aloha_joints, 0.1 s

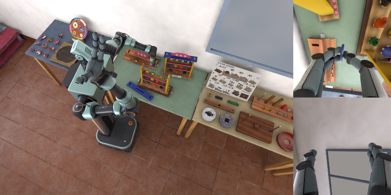R joints 103 -10 101 -35 -41 -76, 320 -257 2088, 22 -31 93, 15 95 28, 126, tips 0 -75 146, 12 74 147, -12 74 147. L joints -20 59 86 55 -68 79, 322 580 936, -2 8 -100, -16 -98 -8, 0, tips 0 8 145, 12 -8 147, -12 -9 146. Torso joints 921. Base. Camera 591 -562 2553, -13 42 -90, 97 25 -3
[-0.356, 1.033, 1.497, 0.964, -1.190, 1.374, 0.00, 0.000, 0.008, 0.145, 0.012, -0.008, 0.147, -0.012, -0.009, 0.146, 1.805, -0.172, 1.771, -0.615, -0.710, -1.326, 1.00, 0.000, -0.075, 0.146, 0.012, 0.074, 0.147, -0.012, 0.074, 0.147, 0.921, 0.000, 0.000, 0.000]

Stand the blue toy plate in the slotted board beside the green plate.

[-0.277, 1.014, 1.599, 0.923, -1.329, 1.453, 0.00, 0.000, -0.012, 0.134, 0.012, 0.010, 0.138, -0.012, 0.005, 0.140, 1.805, -0.171, 1.771, -0.614, -0.709, -1.325, 1.00, 0.000, -0.075, 0.146, 0.012, 0.074, 0.147, -0.012, 0.074, 0.147, 0.921, 0.000, 0.000, 0.000]
